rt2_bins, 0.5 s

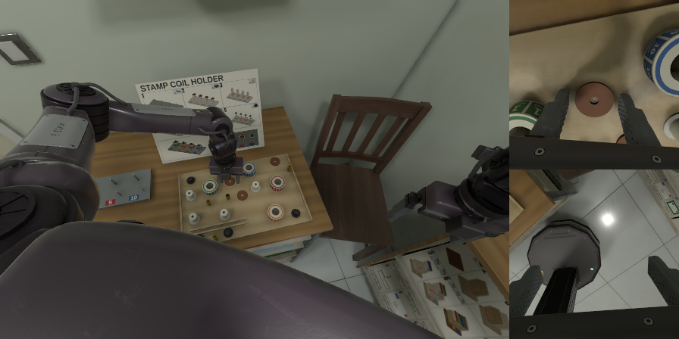R 372 -242 293, 0 0 -100, 0 -100 0, 110. L 447 261 21, 0 0 -100, 34 -94 0, 51. Base. Head 22 58. Camera 119 26 725, 49 20 -85, 38 -93 0

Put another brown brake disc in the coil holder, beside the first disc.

0 128 128 128 128 128 128 0 128 128 128 129 127 128 254 128 128 128 128 128
